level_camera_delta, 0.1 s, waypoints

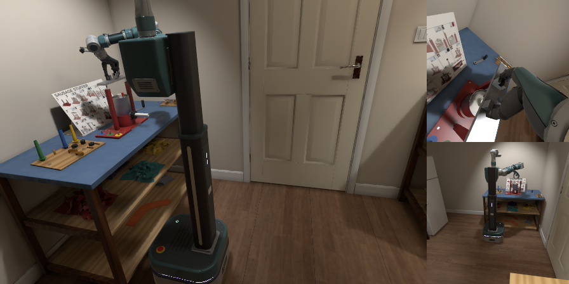R -641 264 1586, 3 100 -2, 28 1 96, 73, tips 14 3 125, 23 91 125, 6 91 125, -10 42 56, -22 42 51. Base. Camera 1349, -3 43 90, 100 7 0

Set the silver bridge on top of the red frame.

R500501499501500502486t504545493i499474498m500478496r500500500l500500500 B500500500
